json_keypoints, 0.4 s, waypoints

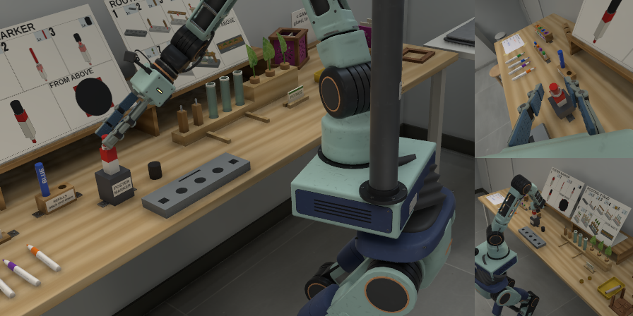R 559 162 948, 45 66 -60, 82 -57 -1, 50. Base. Camera -404 1167 1572, 47 -75 -47, -87 -49 -8
{"arm": {"points": [504.8, 83.1, 1020.7, 530.8, 181.8, 948.5, 587.7, 141.7, 947.9]}, "base": [0.0, 0.0, 0.000]}

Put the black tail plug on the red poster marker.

{"arm": {"points": [498.6, 63.9, 1032.1, 519.9, 157.6, 952.2, 578.5, 120.1, 954.2]}, "base": [0.4, 0.0, 0.000]}
